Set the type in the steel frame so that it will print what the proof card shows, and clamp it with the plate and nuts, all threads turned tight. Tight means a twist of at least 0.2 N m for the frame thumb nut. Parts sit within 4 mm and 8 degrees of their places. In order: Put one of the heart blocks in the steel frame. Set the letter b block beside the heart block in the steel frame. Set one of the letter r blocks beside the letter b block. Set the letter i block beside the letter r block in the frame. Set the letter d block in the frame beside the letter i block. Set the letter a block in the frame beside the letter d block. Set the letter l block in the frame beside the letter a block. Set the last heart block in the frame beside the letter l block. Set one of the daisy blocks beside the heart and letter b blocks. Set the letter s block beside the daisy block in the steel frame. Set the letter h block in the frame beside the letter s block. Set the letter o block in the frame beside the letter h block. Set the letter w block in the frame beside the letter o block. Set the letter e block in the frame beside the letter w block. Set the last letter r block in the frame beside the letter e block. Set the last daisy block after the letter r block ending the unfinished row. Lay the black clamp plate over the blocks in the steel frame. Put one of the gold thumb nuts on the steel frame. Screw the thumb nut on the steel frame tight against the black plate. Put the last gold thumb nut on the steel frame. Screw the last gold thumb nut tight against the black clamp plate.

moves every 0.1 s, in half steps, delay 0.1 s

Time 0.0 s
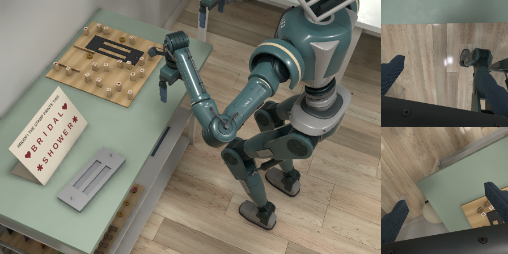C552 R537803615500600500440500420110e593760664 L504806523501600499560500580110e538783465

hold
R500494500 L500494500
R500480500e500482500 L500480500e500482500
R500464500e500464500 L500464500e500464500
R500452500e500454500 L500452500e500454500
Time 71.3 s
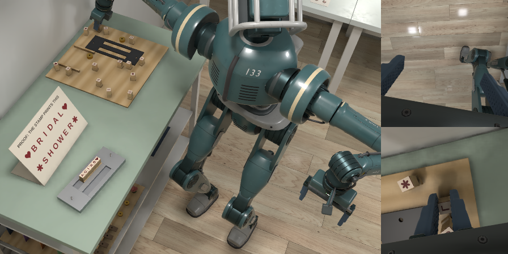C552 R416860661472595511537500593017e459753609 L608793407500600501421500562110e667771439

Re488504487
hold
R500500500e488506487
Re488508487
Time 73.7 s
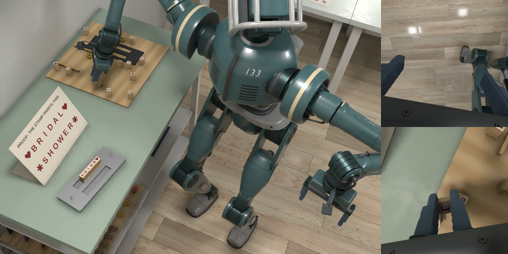C552 R425844566466594495472495596017e468729606 L608793407501600501421500562110e667771439

R506502369502470501500
R503502369504470502500
R499500369504468502500
R498500371502470501500
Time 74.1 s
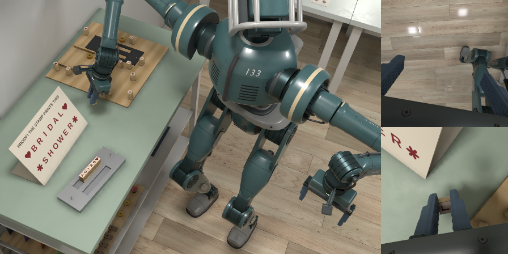C552 R426844538467594490452492587017e458745604 L608793407501600501421500562110e667771439

R495500377502472501500e471686468
R493500376503472504500e479682436
R495498368503470504500e481654401
R495500368504470502500
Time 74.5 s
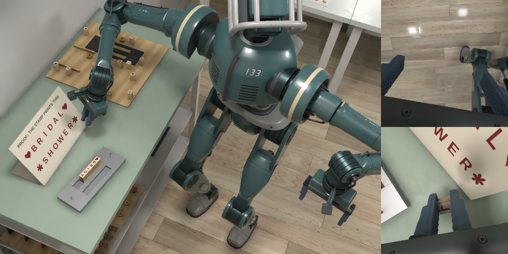C552 R425844511469594485434490575017e451782597 L608793407501600501422500562110e667771439

R495500368504470502500
R495500368504472502500
R496500370504476502500
R495504372502482501500
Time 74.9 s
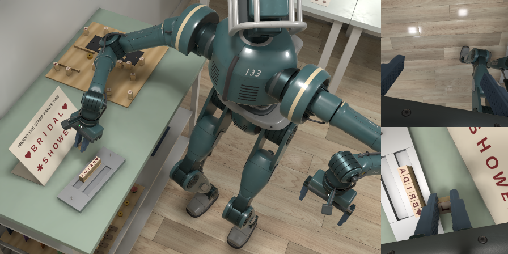C552 R424844483472594482420488559017e448802571 L608793407501600501421500562110e667771439

R496506379500488500500
R497520409499494502500
R500536446
R503544481
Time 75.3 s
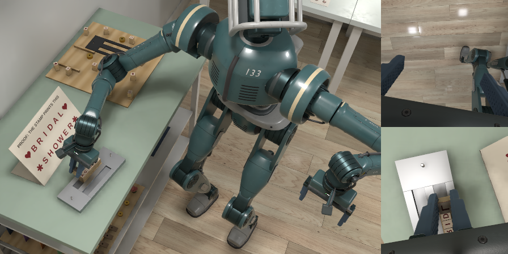C552 R424847461474595481416487552017e449805546 L608793407501600501421500562110e667771439

R503540499
R502526505
hold
hold
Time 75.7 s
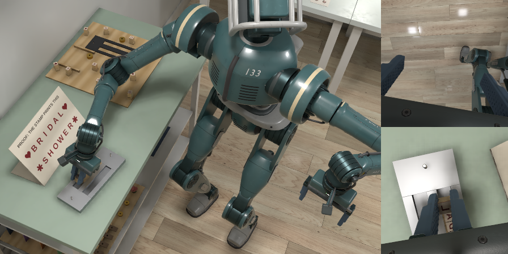C552 R425853460473594481416487552017e451807545 L608793407501600501421500562110e667771439

hold
R500502500
R500506500
R501510503
R501512503
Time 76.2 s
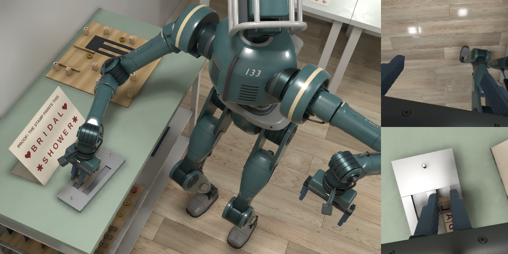C552 R425854460473594481416487552017e451808545 L608793407500600501421500562110e667771439

R501512503
R501512503
R501510503
R500508500
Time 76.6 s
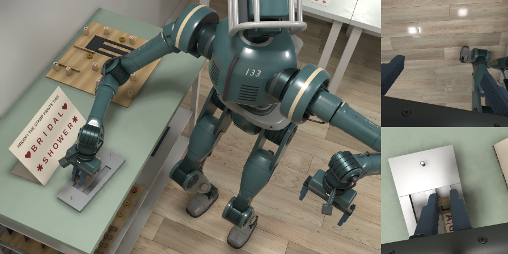C552 R425857460473594481416487552017e452808546 L608793407500600501421500562110e667771439

R501504498
R504502497497500496500
R500502500493500487500
R499506502488500483500
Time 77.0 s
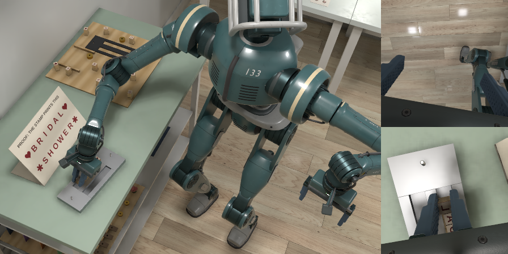C552 R425858460475595480416489553017e452809546 L608793407500600501421500562110e667771439

R500508504491500487500
R502508505496500491500
R501508503
R500508500
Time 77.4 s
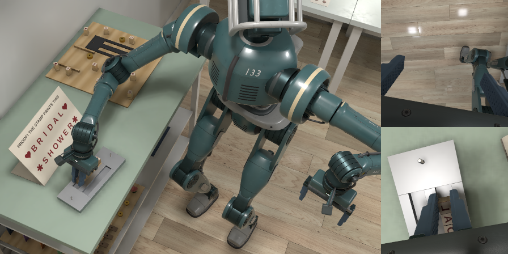C552 R425859461484595474415500553017e452809549 L608793407500600501421500562110e667771439

hold
hold
R500500500
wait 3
R500500500500500500513
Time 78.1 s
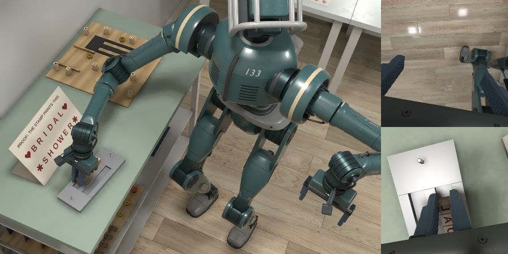C552 R425859461484595474415500553017e452809549 L608793407500600501421500562110e667771439

hold
hold
hold
hold
R500486500
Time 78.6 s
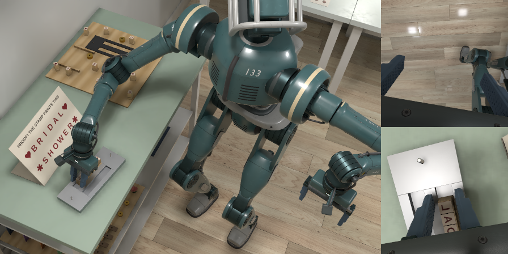C552 R425859461484595474415500553030e452809549 L608793407500600501421500562110e667771439

R500464500500500500504
R499430502499504502500
R500400504499512502500
R496380507500528504500
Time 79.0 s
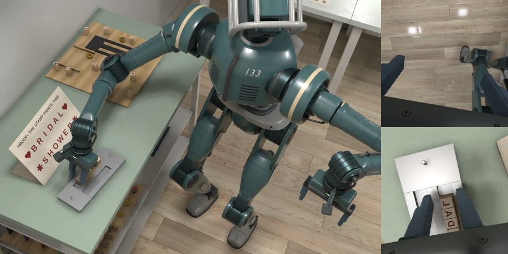C552 R425852461483595474416500554034e450807549 L608793407501600501421500562110e667771439

R494374512501546507500
R488378523497562510500
R485382535496572512500e474438489
R479406554495574511500e469424513
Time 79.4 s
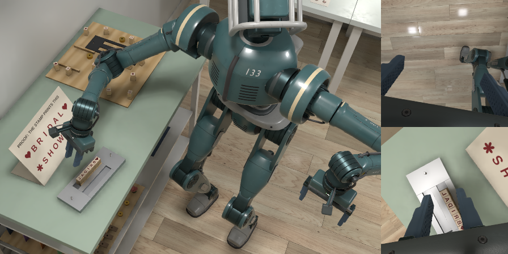C552 R423825464471594480436497577034e446799546 L608793407501600501421500562110e667771439

R475436572495568511500e471430539
R470468595492568512500e477442567
R465488614489574512500e484448586
R462498624487578512500e494468587
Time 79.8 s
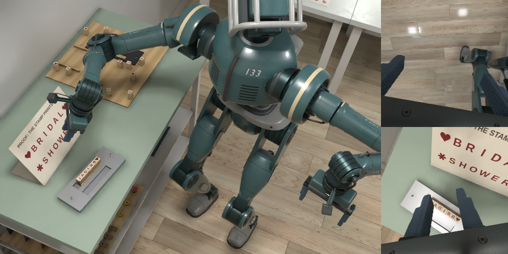C552 R418810479456590495484497599034e440785553 L608793407501600501421500562110e667771439

R463500627485578512500e503482582
R466500624485578512500
R466498626482578513500
R466500626479578514500
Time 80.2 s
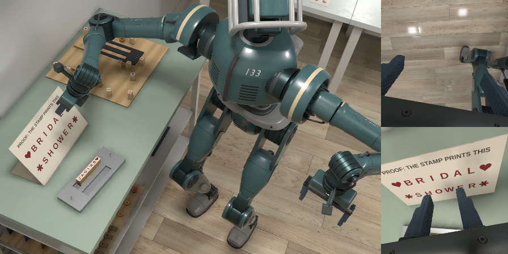C552 R410810506450586513540509591034e441780572 L608793407500600501421500562110e667771439

R466500624478576513500
R467500622475576514500
R468500621473576513500
R467500622472574515500
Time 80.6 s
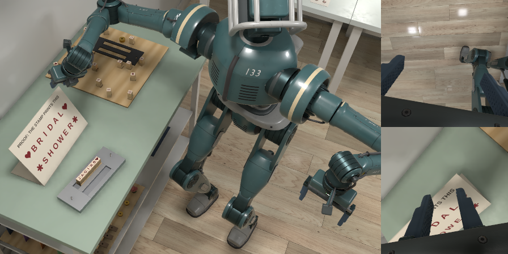C552 R403810532453584527580528553034e446774591 L608793407500600501421500562110e667771439

R468504621470574514500
R469520614469572513500
R470542608466572514500
R479540577474552512500
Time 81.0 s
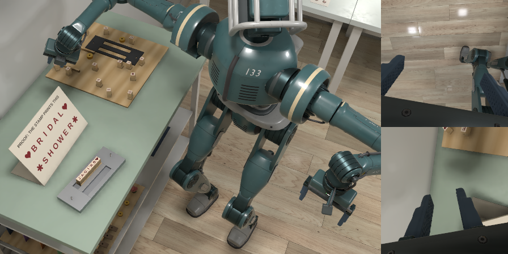C552 R396812558461586532590543497034e455762606 L608793407500600501421500562110e667771439

R490522538486526506500
R498510513493510501500
R500510509496508500500e503506504
R497508514497508501500e504522509
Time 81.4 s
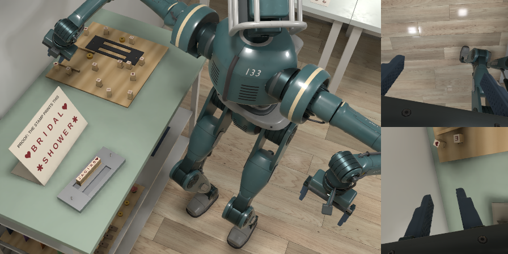C552 R393818569464588530584545468034e460757611 L608793407500600501421500562110e667771439

R497510514496508503500e505534512
R498512508495508502500e504538509 Le499500502
R498512504496506500500e502536505 Le499500502
R496508507497506501500e504534504 Le499500502
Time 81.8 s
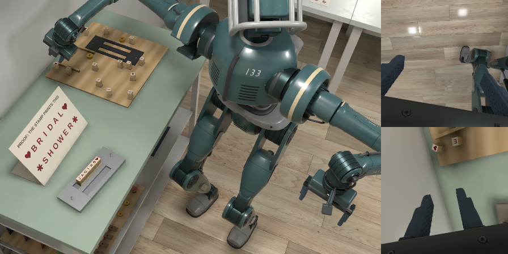C552 R392820571465589530581545462034e461763613 L608793407500600501421500562110e667771439

R497510510496508503500e506534505 Le499500502
R501512507495508502500e507534504
R500512504496506500500e504534500
R498510508496506500500e504534500
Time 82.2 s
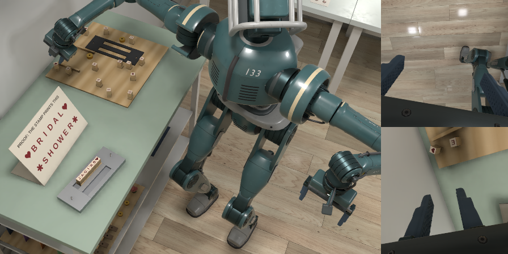C552 R392821573465589529578545456034e462770614 L608793407500600501421500562110e667771439

R496508507495508502500e506532501
R497510505495506502500e506530501
R497512505495506502500e504530497
R498510508497508501500e504528497
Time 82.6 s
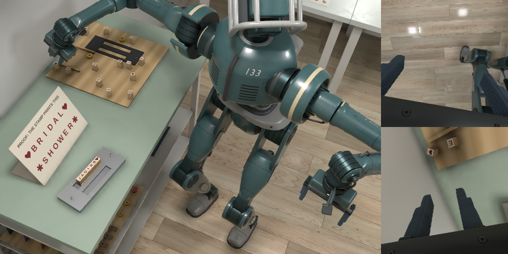C552 R391823575466590528575544451034e463777614 L608793407501600501421500562110e667770439

R498508508496508503500e505526498
R496512512494510504500e509530500
R491532527487520504500e520562496
R485554544479534507500e530594488
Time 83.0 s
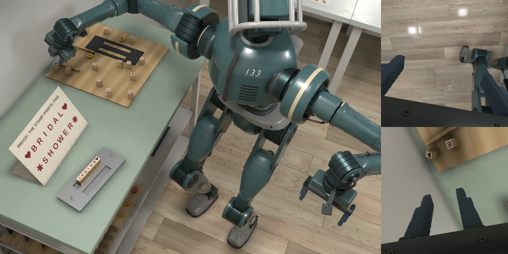C552 R391825577466590527571543445034e464783614 L608793407500600501421500562110e667770439

R481568551476538508500e535602480
R479578559479534507500e535578484
R480582566481528506500e531552491
R485566557488516505500e521528497
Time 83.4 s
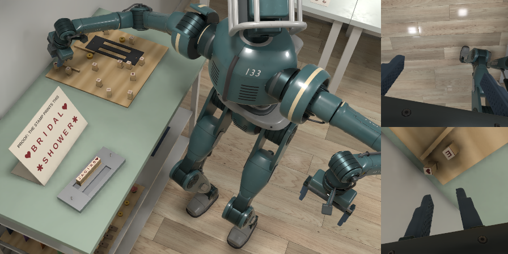C552 R387839588468592521552535423034e471802610 L608793407500600501421500562110e667770439

R488546541496508503500e512514499
R494520521
hold
hold
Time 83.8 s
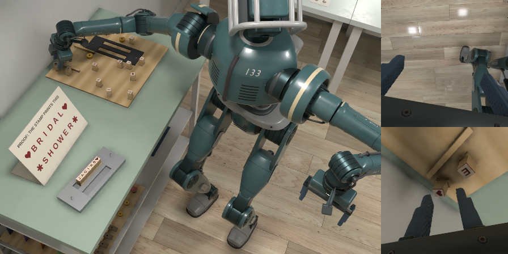C552 R384850597468593519545532417034e474806610 L608793407501600501421500562110e667770439

hold
R491508509499502493500
R484518514497504487500
R485528512496504485500
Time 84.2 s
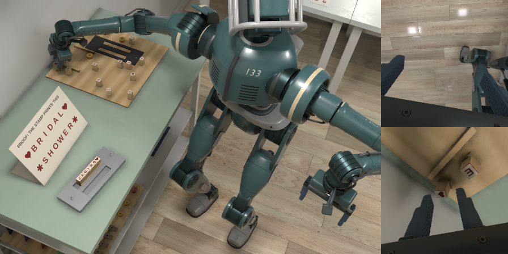C552 R383851599471594519545531416034e473805609 L608793407500600501421500562110e667770439

R491532509498504486500
R494530508
R496528504499502497466
R496516503e496510489
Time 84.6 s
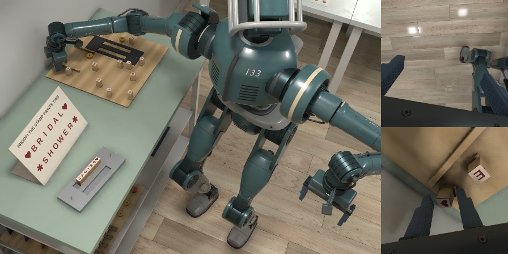C552 R381857601479596518545526415034e467803606 L608793407500600501421500562110e667770439

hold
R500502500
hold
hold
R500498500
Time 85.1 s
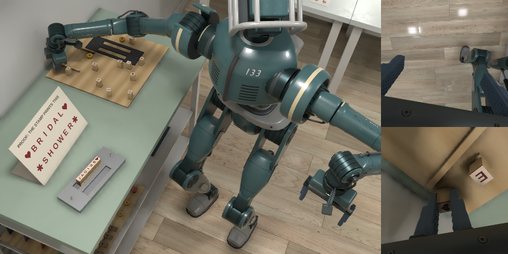C552 R381858601479596518545526415017e467804605 L608793407500600501421500562110e667770439

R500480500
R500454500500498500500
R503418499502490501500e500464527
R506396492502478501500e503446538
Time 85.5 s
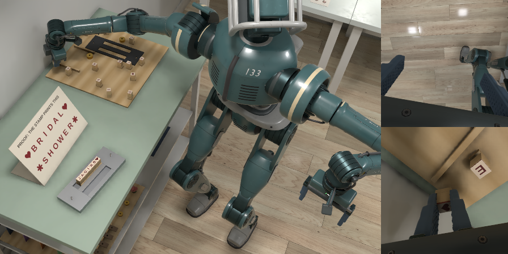C552 R381852601479596518546526415017e467802606 L608793407501600501421500562110e667770439

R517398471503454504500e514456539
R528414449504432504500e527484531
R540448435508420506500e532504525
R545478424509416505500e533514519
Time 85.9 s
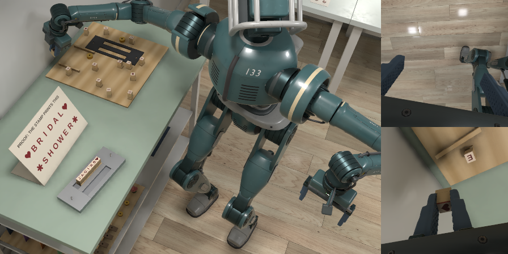C552 R385832593470595511574530439018e470795613 L608793407501600501421500562110e667770439

R550496418509414505500e530514515
R550500418509414505500e525508513
R552500419510414503500e517502511
R552500419513416502500e507494508
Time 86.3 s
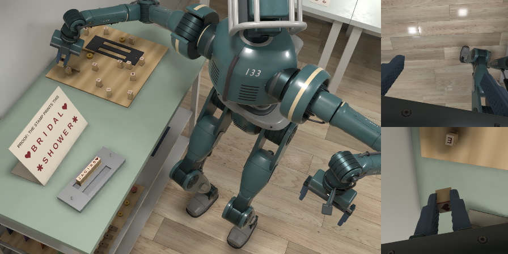C552 R396830576465594497594535497017e476797617 L608793407501600501421500562110e667770439

R552500419515416501500e497488505
R551500421515416501500e488482501
R551500421516416499500e479476496
R548500419516418499500e465454494
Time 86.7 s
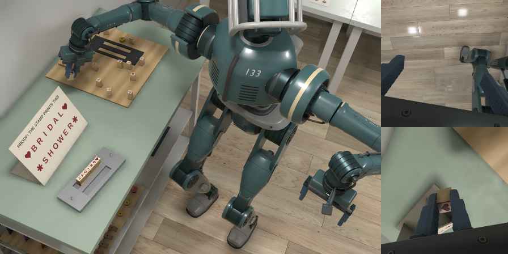C552 R407830558470594487576532556017e476795618 L608793407501600501421500562110e667771439

R542500421519418498500e450420493
R541500422520418496500e438404480
R537500418520418496500e431414459
R533500416522418496500
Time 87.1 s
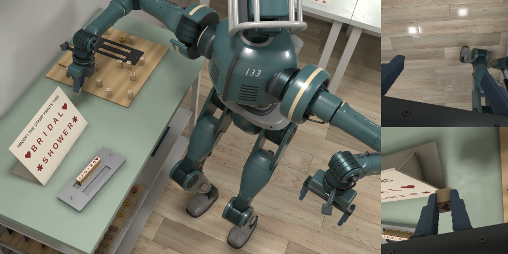C552 R416831541480597486528520594017e466780616 L608793407501600501421500562110e667770439

R529500416522420496500
R524500418525418495500
R516500419525420495500
R514498415526420493500e444460384
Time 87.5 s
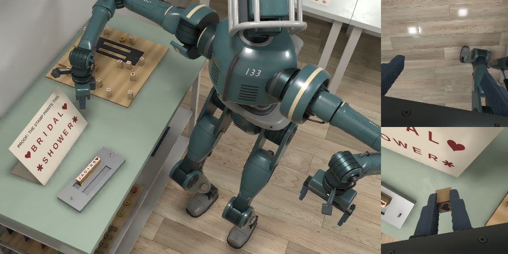C552 R422831522490599495469502595017e450765600 L608793407501600501421500562110e667770439

R509498411529420492500e452466368
R506500404528426494500e465470361
R498498394521442495500e478476352
R492498382513462496500
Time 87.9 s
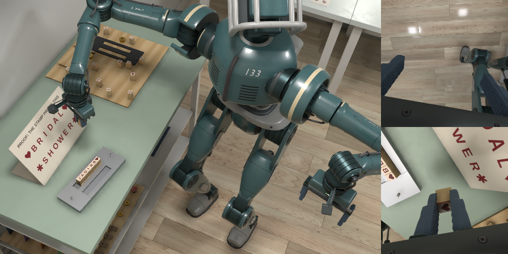C552 R424831502495599512423489563017e440757572 L608793407501600501421500562110e667770439

R492498375507480499500
R491498372
R491502377
R491512384
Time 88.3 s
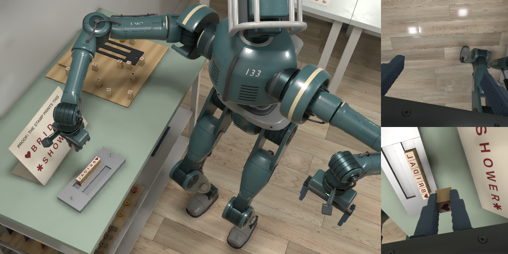C552 R423831475495599516415487552017e441757542 L608793407501600501421500562110e667770439

R493542407
R495572435
R497588467
R498586490
